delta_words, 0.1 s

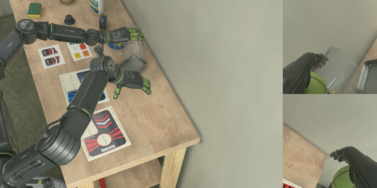R -2 1060 816, 0 100 0, 92 0 38, 96, tips 15 -12 123, 21 106 124, 4 106 125, -13 107 122, -28 104 102. L -1 1296 1309, 52 75 41, -83 56 2, 96, tips 15 13 122, 21 -112 121, 4 -110 125, -12 -107 122, -28 -102 103. Camera 1399, 3 80 61, 100 -4 0

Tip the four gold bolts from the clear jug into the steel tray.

R right 0 tipaway 0 L up 2 near 2 tipaway 2 close 2t495482502i500520506m500516502r501511502l499499499
